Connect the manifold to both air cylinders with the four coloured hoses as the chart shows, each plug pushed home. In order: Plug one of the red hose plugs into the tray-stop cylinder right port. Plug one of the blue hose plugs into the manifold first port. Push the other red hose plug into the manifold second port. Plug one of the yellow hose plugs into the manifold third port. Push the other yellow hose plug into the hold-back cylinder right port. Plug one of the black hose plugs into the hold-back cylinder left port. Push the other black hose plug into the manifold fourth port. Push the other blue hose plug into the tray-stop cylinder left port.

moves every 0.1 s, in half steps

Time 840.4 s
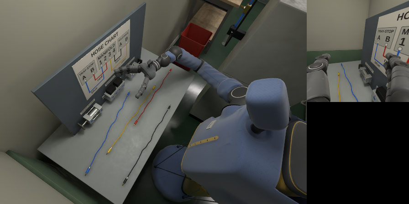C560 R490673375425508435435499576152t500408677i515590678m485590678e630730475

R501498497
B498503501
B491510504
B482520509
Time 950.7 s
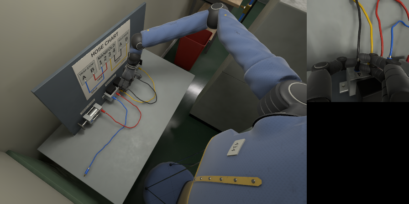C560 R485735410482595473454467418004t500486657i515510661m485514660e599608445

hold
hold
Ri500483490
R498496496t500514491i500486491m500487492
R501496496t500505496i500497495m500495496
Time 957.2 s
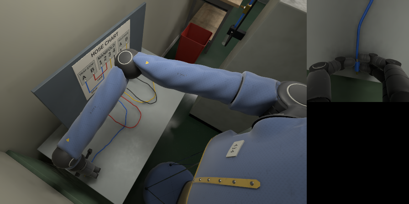C560 R443752278500600500594500465006t500483658i515509659m485514659e494620360

R501500498i500486492
R501482498500502500500m500486493
R501456498500506503500e500472513
R501430498496518515500t500514492i500487493m500488494e512462541
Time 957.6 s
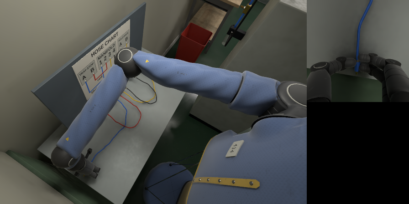C560 R443748278499600500593501463004t500484657i515509659m485513659e494617362

R506416502493534530500t500512494i500489495m500490495
R512418517487544540500t500513493i500488494m500489495
R519430532483548547500t500515492i500487493m500487494
R523450552479556542500t500517490i500485491m500486492
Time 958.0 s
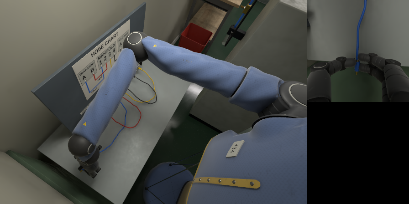C560 R444732281471596496575520437004t500484658i515509660m485513660e503612381

R529474569477562530500i500484491m500485492e577528605
R530496580475566516500t500517490e576534589
R528508583475568504500
R527512585474568498500
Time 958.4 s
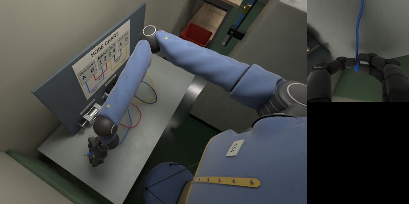C560 R449729298456590498534514407004t500484658i515508660m485513660e518618399

R528514583474568495500
R528512583468564489500e581526568
R525510581463558480500e589520571
R520508580459548472500e595516571
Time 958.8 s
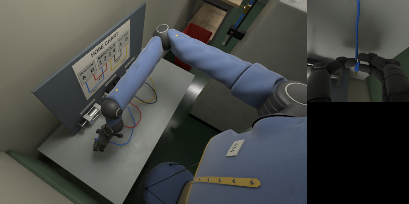C560 R455732316463593496487490401004t500484658i515508660m485513660e535624414

R516510579456542465500e591516563
R499508574461534468500e571512545
R483508562471526476500e544512525
R469504544484516485500t500516491i500486492m500487493e516504509
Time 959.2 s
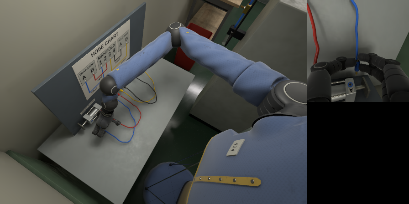C560 R456735331480595478458471414004t500484658i515508660m485513660e549627423

R466502529493508492500t500513493i500488493m500489494
R475500516498504499500
hold
hold
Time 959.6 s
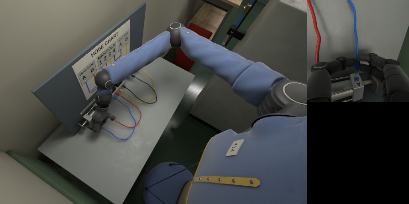C560 R451735336482595475453469417004t500484658i515509661m485513660e549627423

hold
R500498497
R498498496e493484500
Re484462501
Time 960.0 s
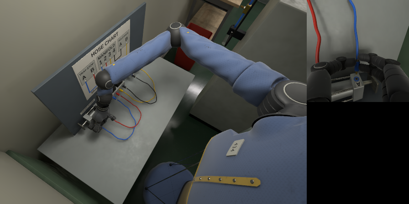C560 R451736336482595475453469417004t500484658i515509661m485513660e549626423

R501496496t500514492i500487493m500488494e482450501
Ri500488493m500489494e483452500
Rt500513493e482454497
Re481452496
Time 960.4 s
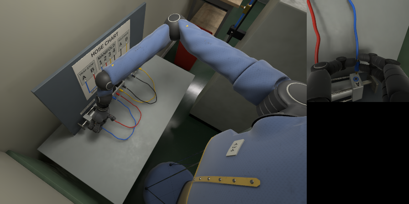C560 R451735336481595476453469417004t500484658i515509661m485513660e544615423

Re484462495
Rt500514492m500488494
Rt500513493
hold
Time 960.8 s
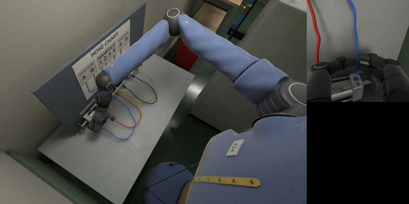C560 R451735336481595475453469417004t500484658i515509661m485513660e543610422

hold
R500498497
R496498499
R492496501
R492496501
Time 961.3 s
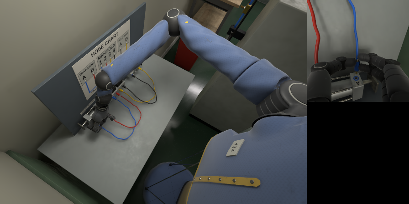C560 R450735336481595475453469417004t500484658i515509661m485513660e542610422

R493496502
R493498502
R490498503
R490498503
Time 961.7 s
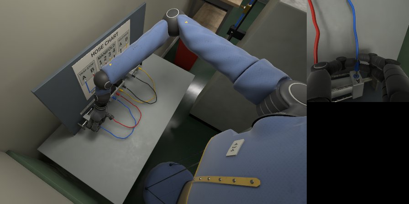C560 R448735337481595475453469417004t500484658i515509661m485513660e542610422

R490496503
R493496502
R493498502
R490498503
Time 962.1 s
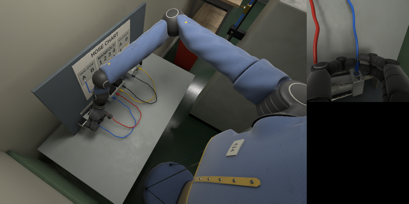C560 R447735338481595475453469417004t500484658i515509661m485513660e541610421

R489498504t500515491i500486492
R489498504t500517490i500485491m500486492e495498496
R489498504t500518489i500483490m500485491e495498496
R486498505m500484491e495500496
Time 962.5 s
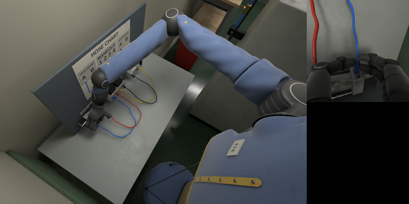C560 R445735339481595475453469417004t500484658i515509661m485513660e540609421

R485498506e495502496
R484498508t500518489i500483489e495500496
R480498510
R479498512
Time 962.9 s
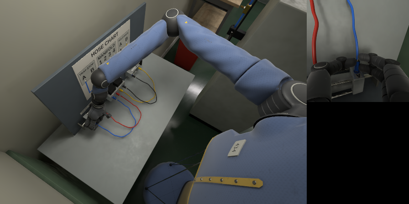C560 R445735339481595475453469417004t500484658i515509661m485513660e540609420

R477498510
R478498509
R500498497
hold
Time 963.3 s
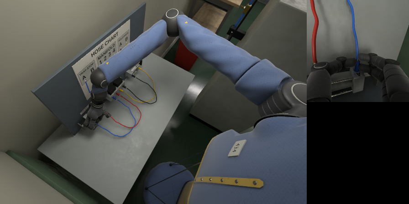C560 R444735340481595476453469417004t500485658i515509661m485513660e540610420

hold
hold
hold
hold
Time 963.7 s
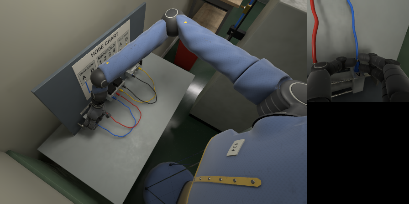C560 R444735340481595475453469417003t500485658i515509661m485513660e540609421

R500498497i500484490m500485492
R502498497t500510494i500493494m500493495
Rt500494500i500511498m500508499
R504494498t500483501i500520499m500513499
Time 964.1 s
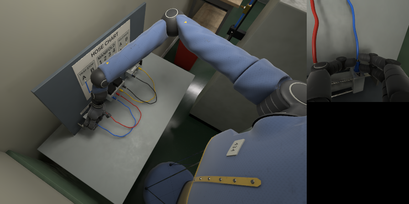C560 R444735340481595475453469417006t500484658i515511661m485514660e540609421

R510480497t500479502i500518498m500516500
R518464499t500484502i500517500m500516501
R527452498t500493501i500509500m500510501
R532448491502500501500t500499501e516466515
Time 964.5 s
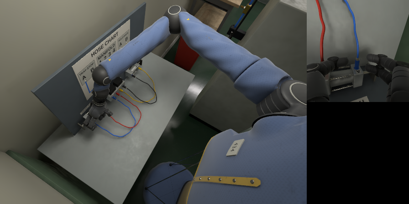C560 R448729340481595475453469417045t500464660i515532660m485532660e543606423

R539444482506500505500t500501500e516460515
R547438470512502507500t500501499e515462514
R560432453519504512500e504462505
R572426441521504516500
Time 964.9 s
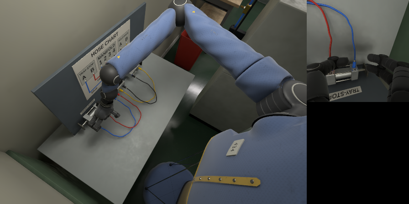C560 R458716335475595484453473416045t500465659i515533660m485533660e546597426

R570432443521504516500
R560444453518504513500e473456482
R549456462516502509500e470460477
R545462466512502507500e468464476
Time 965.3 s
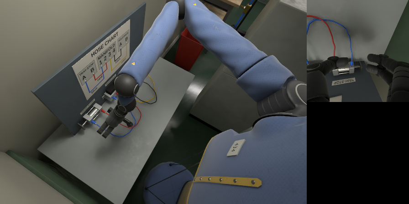C560 R470704325464593497454479414045t500465659i515533660m485533660e541588422

R544466468509502504500e470470477
R542462471509502504500e472462477
R540472473e479474482
R533476480504500501500e488480489
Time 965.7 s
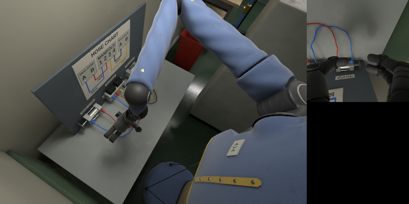C560 R479697320460592502454482413045t500465659i515533660m485533660e535581417

R517482488e495484494
R508496493
hold
hold
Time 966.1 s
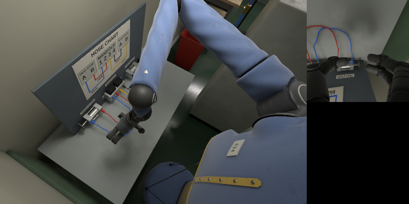C560 R481695319460592503454482413045t500465659i515533660m485533660e533578415

hold
hold
hold
hold
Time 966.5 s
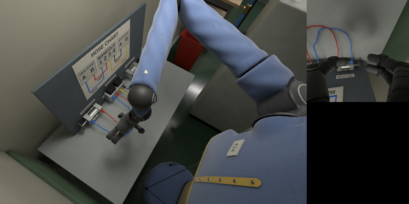C560 R481695319460592503454483413045t500465659i515533660m485533660e533578415

hold
hold
hold
